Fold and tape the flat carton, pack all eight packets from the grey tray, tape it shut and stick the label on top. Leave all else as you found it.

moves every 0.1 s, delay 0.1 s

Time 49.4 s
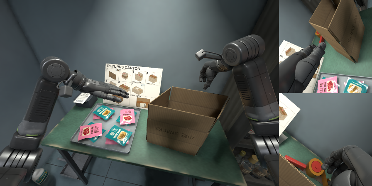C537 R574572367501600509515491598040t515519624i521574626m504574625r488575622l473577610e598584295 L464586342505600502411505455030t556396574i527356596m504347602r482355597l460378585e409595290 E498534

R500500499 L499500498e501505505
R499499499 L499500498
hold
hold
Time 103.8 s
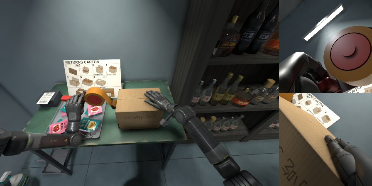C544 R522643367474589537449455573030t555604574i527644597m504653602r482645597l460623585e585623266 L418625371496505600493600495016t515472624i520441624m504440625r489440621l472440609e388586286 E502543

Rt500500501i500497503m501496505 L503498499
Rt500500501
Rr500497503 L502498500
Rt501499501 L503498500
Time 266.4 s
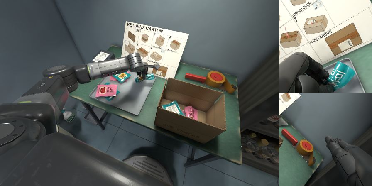C554 R624590295503596528512472595030t556604575i527644597m504654602r483645598l460623585e627540181 L506640384506600498474500403000t515458625i521441627m503446627r487452622l472450609e425584327 E522553

L505467492499520503500
L505467492499519503500
L505467492499519503500
L506467492499519504500
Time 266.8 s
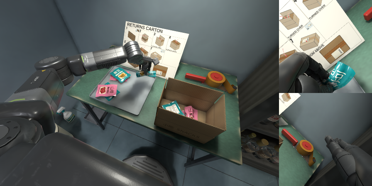C554 R624590295503596528512472595030t556604575i527644597m504654602r483645598l460623585e627540182 L509627381501600497450497414000t515458625i521441627m503446627r487452622l472450609e423576330 E522553

L506468492499519504500
L506467492499520503500
L505468491499520503500
L506467491499519503500
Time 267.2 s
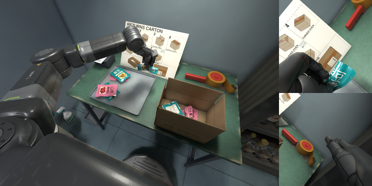C554 R624590295503596528512472595030t556604575i527644597m504654602r483645598l460623585e627540181 L511612377494600496426493433000t515458625i521441627m503446627r487452622l472450609e424568333 E522553

L506468492498519503500
L506468491498519503500
L507471489499519504500e512483506
L512476483499519504500
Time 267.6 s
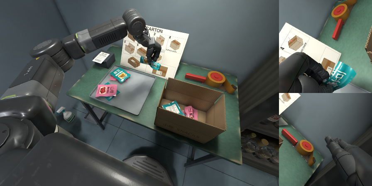C554 R624590295503596528512472595030t556604575i527644597m504654602r483645598l460623585e627540181 L514599373488599497411488456000t515458625i521441627m503446627r487452622l472450609e428562335 E522553

L517482476499519503500
L524490466499519503500
L529495460499520503500
L532499456499520503500
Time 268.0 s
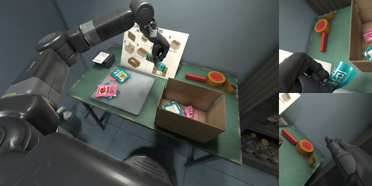C554 R624590295504596528512472595030t556604575i527644597m504654602r483645598l460623585e627540181 L522593362483598500403483482000t515458625i521441627m503446627r487452622l472450609e437559337 E522553

L532501455499519503500
L532501454499519503500e533497503
L532501454499519503500
L531502456499518503500
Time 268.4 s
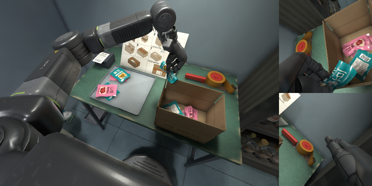C554 R624590295503596528513472595030t556604575i527644597m504654602r483645598l460623585e627540181 L534594346479598504402479506000t515458625i521441627m503446627r487452622l472450609e446559338 E522553

L530505457499518503500
L525511465499515502500
L518520474499511502500
L509531486499506501500
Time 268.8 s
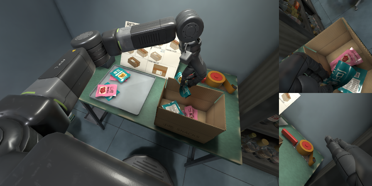C554 R624589295503596528513472595030t556604575i527644597m504654602r483645598l460623585e627540182 L546596330476597508408475530000t515458625i521441627m503446627r487452622l472450609e460560337 E522553

L503539493
L500543498e498520496
L499545499
L499545500
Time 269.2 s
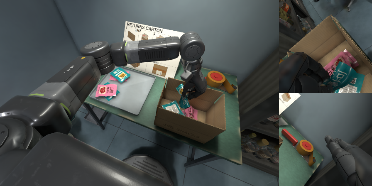C554 R623589295504596528512472595030t556604575i527644597m504654602r483645598l460623585e627540182 L549611326476597508410474535000t515458625i521441627m503446627r487452622l472450609e463567336 E522553

L499546500
L499545500
L499545499
L499545499
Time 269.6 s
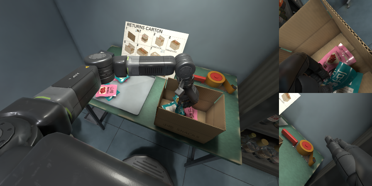C554 R624590295503596528512472595030t556604575i527644597m504654602r483645598l460623585e627540182 L549633326475597508410474535000t515458625i521441627m503446627r487452622l472450609e463580332 E522553

L499542500m501506497
L499527500t501496498i500502498m501497499r499491501l497491502
L499509500t500519501i500484500m500483500r499475502l498478503
Lt500535500i500474499m500472500r498463500l500468501
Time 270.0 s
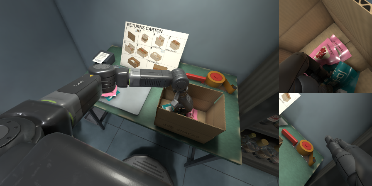C554 R624590295503596528512472595030t556604575i527644597m504654602r483645598l460623585e627540182 L549647326475597508410474535000t515458625i521441627m504445627r487450622l472449610e463585330 E522553

L499499499t500537500i499474499m500470499r501474499l502471498
Lt500522499i500483499r502487498l502482497
Lr502492498l502490497
Li500498500r501494499
